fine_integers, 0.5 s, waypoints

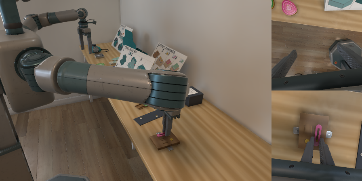R 529 -414 41, 0 0 -100, 28 96 0, 16. L 539 459 255, 0 0 -100, 0 -100 0, 128. Base. Camera -47 -918 665, 54 70 -46, 79 -61 0
52901,-41382,4090,4473,31078,1,1636,53929,45885,25515,31400,7,-34,12800,0,0,0

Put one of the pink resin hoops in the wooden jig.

52897,-41434,3164,4474,31078,0,1044,53924,45892,25509,31402,7,-20,12800,-4,0,-1
